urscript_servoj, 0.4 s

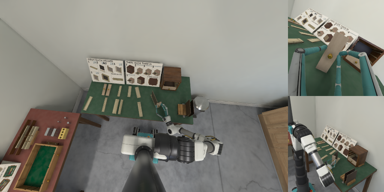R joints 8 56 -75 95 -111 -53 -118, 421 -125 95, 88 48 1, 48 -88 1, 34, tips 0 -40 198, 5 14 194, -3 14 194. Torso joints 479. Base. Camera 29 -3 1180, 40 5 -92, 12 -99 0
servoj([0.1419, 0.9789, -1.3043, 1.6615, -1.9305, -0.9238, -2.0574])
rq_move(206)
set_thumb([0.000, -0.040, 0.198])
set_index([0.005, 0.014, 0.194])
set_middle([-0.003, 0.014, 0.194])
set_torso([0.479])
set_base([0.000, 0.000, 0.0000])

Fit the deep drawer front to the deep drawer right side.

servoj([0.1417, 0.9623, -1.3078, 1.6259, -1.9389, -0.9207, -2.0548])
rq_move(227)
set_thumb([0.000, 0.002, 0.187])
set_index([-0.017, -0.010, 0.180])
set_middle([0.016, -0.009, 0.181])
set_base([0.000, 0.000, -0.0003])
